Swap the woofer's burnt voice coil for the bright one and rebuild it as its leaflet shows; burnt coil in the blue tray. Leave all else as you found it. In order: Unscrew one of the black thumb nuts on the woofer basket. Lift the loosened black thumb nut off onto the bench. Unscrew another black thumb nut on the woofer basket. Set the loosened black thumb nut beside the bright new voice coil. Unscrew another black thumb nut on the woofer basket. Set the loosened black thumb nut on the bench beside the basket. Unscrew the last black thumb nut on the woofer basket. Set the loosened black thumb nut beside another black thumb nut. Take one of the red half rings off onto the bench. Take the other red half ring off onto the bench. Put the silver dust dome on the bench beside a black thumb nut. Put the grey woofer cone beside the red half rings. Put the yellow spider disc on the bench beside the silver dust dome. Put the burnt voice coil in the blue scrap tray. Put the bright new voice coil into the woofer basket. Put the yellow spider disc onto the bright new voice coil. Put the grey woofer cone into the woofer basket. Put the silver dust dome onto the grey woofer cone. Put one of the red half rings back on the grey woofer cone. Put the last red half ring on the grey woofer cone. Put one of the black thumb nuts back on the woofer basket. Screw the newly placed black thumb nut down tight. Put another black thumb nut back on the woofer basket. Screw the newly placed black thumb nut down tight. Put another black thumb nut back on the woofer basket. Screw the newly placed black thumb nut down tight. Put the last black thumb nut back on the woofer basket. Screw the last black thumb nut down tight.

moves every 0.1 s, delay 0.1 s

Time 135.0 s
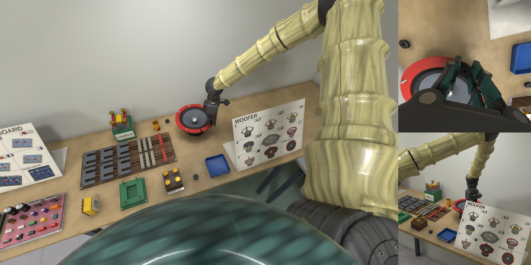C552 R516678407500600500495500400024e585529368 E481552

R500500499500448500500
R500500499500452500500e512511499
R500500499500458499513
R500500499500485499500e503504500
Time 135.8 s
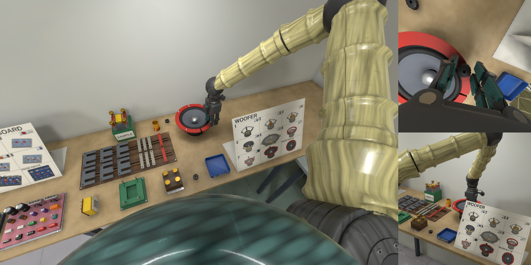C552 R516677407500600500535500406037e590533368 E481552

R500500499500552500500
R500500499500552500500e483486500
R499499500500552500500
R499499500500552500500e481486500
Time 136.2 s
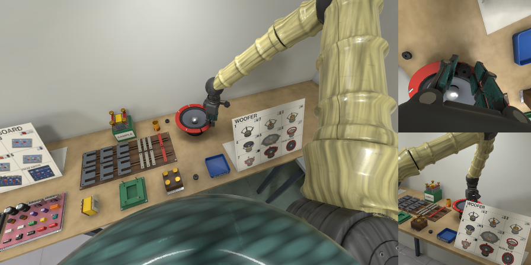C552 R516678407500600500457500410037e583528368 E481552

R499499499500553500500
R500500499500554500500
R499499500500555500500e472483498
R499499500500555500500
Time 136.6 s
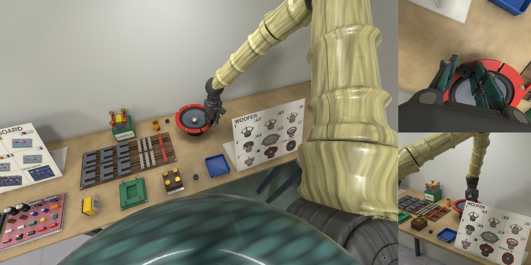C552 R516678407500600500402500480037e570519368 E481552

R500500500500554500500
R500499500500554500500e466486497
R499499499500554500500
R500500499500554500500e467489496
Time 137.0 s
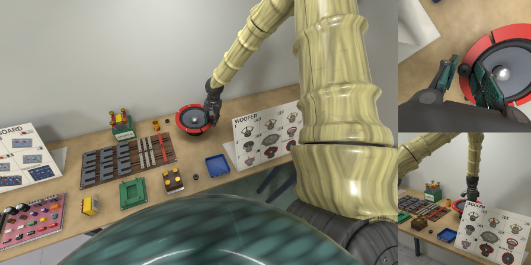C552 R516677407500600500414500551037e558514367 E481552

R500500500500554500500
R500499500500551500500
R499499500500546500500e474494496
R499499499500525500482
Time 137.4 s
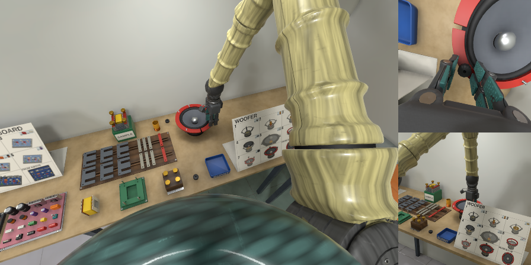C552 R516678407500600500485500599037e541510364 E481552

R500500499500488500500
R501500500500461500500
R501500500500449500500e531507504
R500500500500445500500
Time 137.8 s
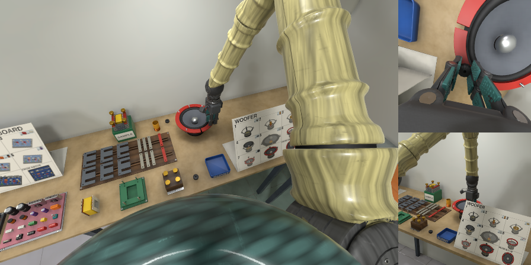C552 R516677407500600500454500589023e544511365 E481552

R500500500500445500494e537512505
R499500500500445500500e539514505
R499500500500446500500
R500500500500446500500e538517503
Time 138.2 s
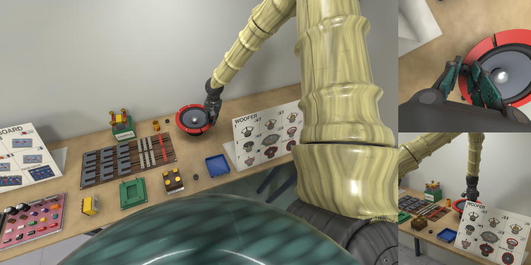C552 R516677407500600500403500525023e560515367 E481552

R499500500500446500500
R500500500500446500500e534519502
R500501500500445500500
R500501500500446500500e528520501
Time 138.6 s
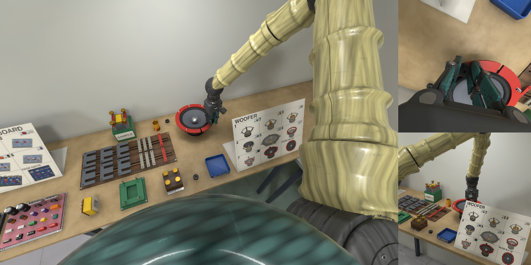C552 R516677407500600500417500445023e574522368 E481552

R499501500499447500500
R500501500499448500500
R500501500500448500500e518515500
R500501500500448500500
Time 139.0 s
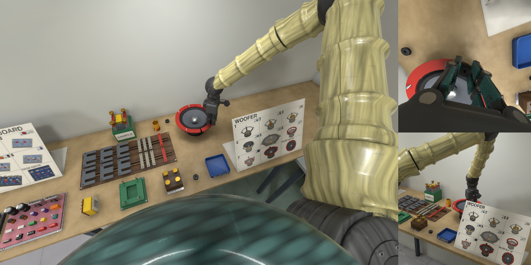C552 R516677407500600500483500402023e584529368 E481552

R500501500500448500500e516513499
R500501500500450500500
R500501500500454500500e512510499
R500501499500461500500
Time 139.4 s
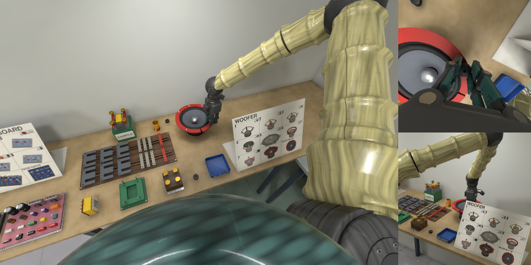C552 R516677407500600500557500418023e591534368 E481552

R500501499500478500500
hold
hold
R500501499500503500514
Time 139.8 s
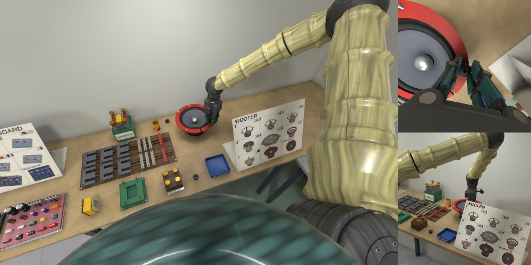C552 R516677407500600500577500436023e593536368 E481552

R500501499500520500500e496499501
R500500500500539500500
R499499500500548500500e490491501
R498499499500551500500
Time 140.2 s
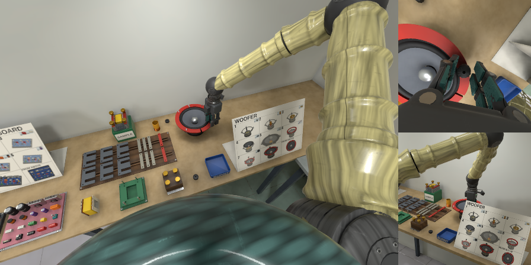C552 R516677407500600500547500412037e592535368 E481552

R499499499500552500500e488488500
R499499500500552500500
R500500500500551500500
R500499500500552500500e483487500
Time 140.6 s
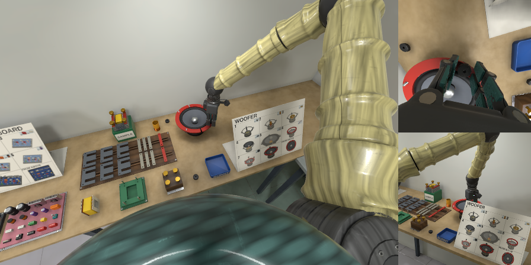C552 R516677407500600500470500405037e586530368 E481552

R499499499500553500500
R499500499500554500500
R499499500500554500500e475484499
R499499500500554500500
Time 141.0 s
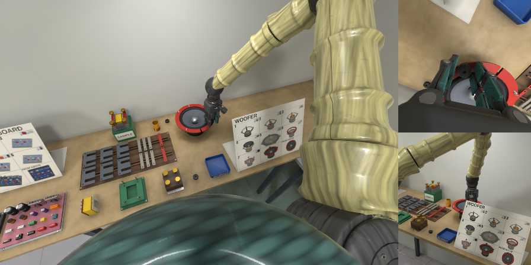C552 R516677407500600500410500457037e576523368 E481552

R500500499500554500500
R500499500500555500500e468484498
R499499500500554500500
R500500499500554500500e466489497
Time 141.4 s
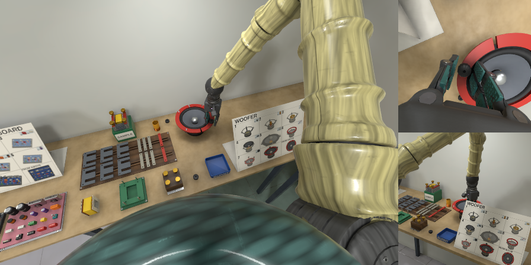C552 R516677407500600500408500538037e563516367 E481552

R500500499500554500500
R500499500500555500500
R499499500500550500500e470492496
R499499500500543500482
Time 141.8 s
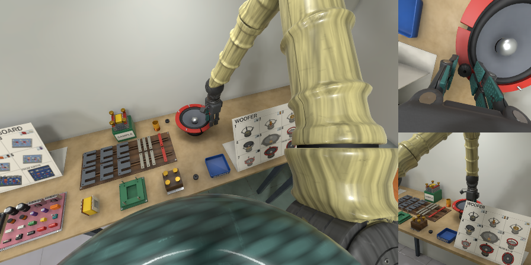C552 R516677407500600500465500594037e547511365 E481552

R500500500500514500500
R500500500500478500500e513503502
R500500499500455500500
R500500500500446500500e534508504
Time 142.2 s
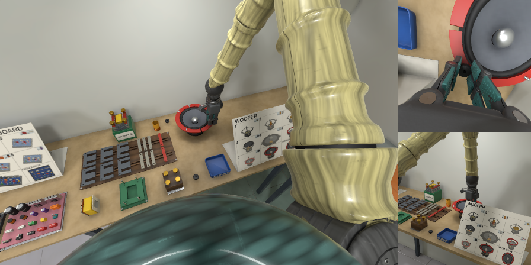C552 R516677407500600500467500594024e544510365 E481552

R500500500500445500494e539511505
R500500500500445500500
R500500500500445500500e539515504
R499500500500445500500
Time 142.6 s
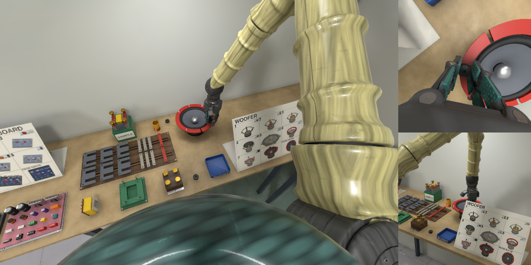C552 R516677407500600500408500538023e558514367 E481552

R500500500500446500500e537518502
R499500500500446500500
R499500500500446500500e531520502
R499500500500445500500
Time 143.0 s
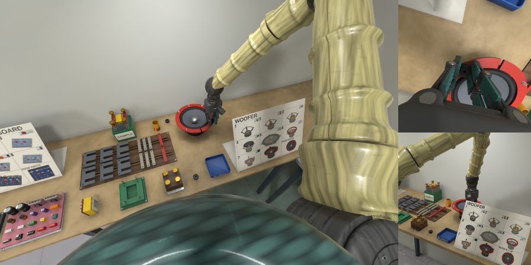C552 R516677406500600500410500457023e573521368 E481552

R500500500500446500500e526517500
R499500500499447500500
R499500500499448500500e519516500
R499500500500448500500
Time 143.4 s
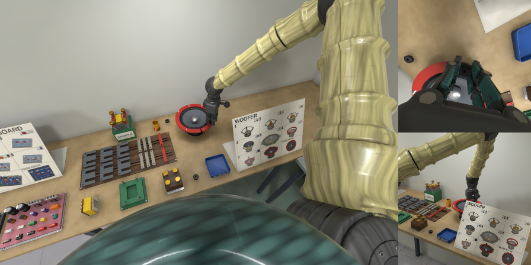C552 R516677407500600500469500405023e584528368 E481552

R500500500500448500500e517514499
R500500500500448500500
R500500499500450500500e514512499
R500500499500455500500
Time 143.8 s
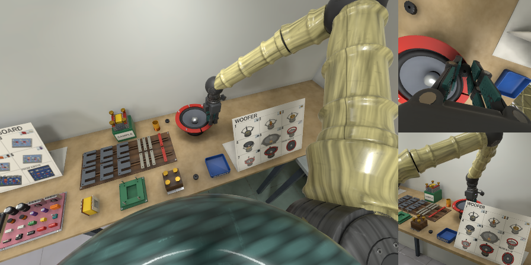C552 R516677407500600500554500416023e593535368 E481552

R500500499500476500514
R500501499500511500500
R499501499499538500500e483486502
R499499500500549500500e474477501
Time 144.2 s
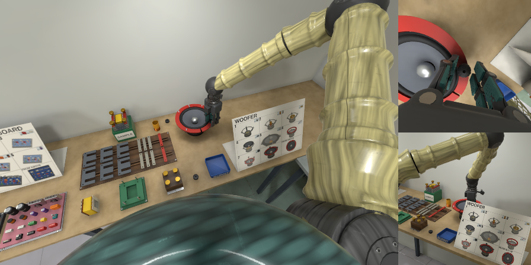C552 R516677407500600500557500418037e593536368 E481552

R499498500500552500500
R499499499500552500500
R499499500500552500500e479484500
R500500500500553500500
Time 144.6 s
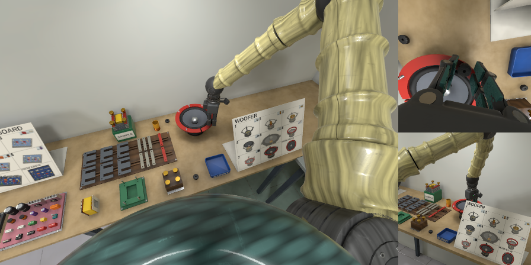C552 R516677407500600500482500402037e582527368 E481552

R500500500500555500500e476483499
R499499499500555500500
R499499499500555500500e469485499
R499499500500554500500
